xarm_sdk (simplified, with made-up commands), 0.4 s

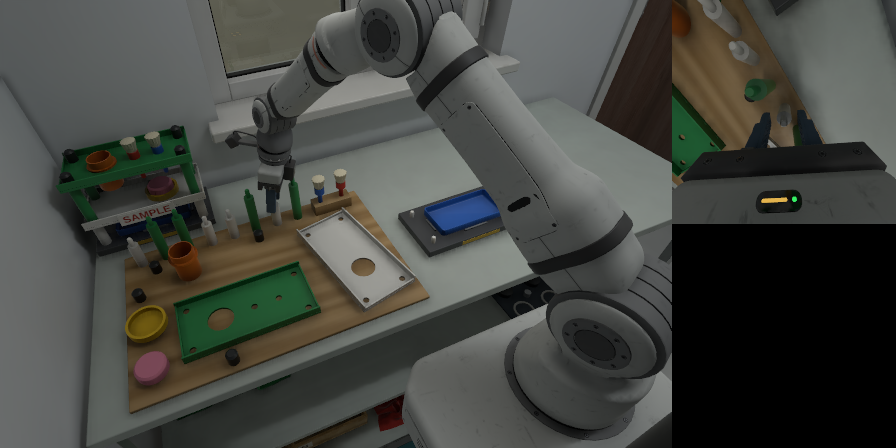R 653 264 78, 7 15 -99, 89 -45 0, 38. Base. Camera -70 375 674, 68 -25 -69, -38 -92 -5
arm.set_servo_cartesian([652.8, 264.2, 78.0, -179.7, -9.6, 63.3])
arm.set_gripper_position(292)
base.move(0.0, 0.0, 0.0)

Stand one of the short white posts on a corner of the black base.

arm.set_servo_cartesian([652.6, 264.1, 59.0, -179.8, -9.7, 63.3])
base.move(-0.1, 0.0, 0.0)
